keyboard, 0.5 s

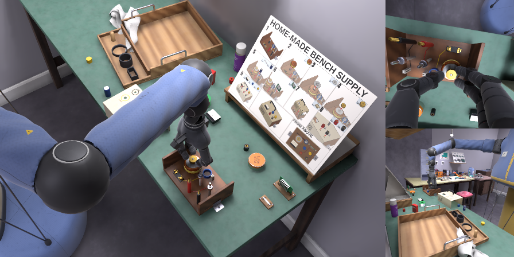R 3 1082 688, 0 100 0, -65 0 76, 23, tips 0 -24 177, 15 22 178, -15 22 178. Base. Camera 1159, 0 80 59, 100 0 0

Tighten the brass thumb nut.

> f1 w2 q53 x1
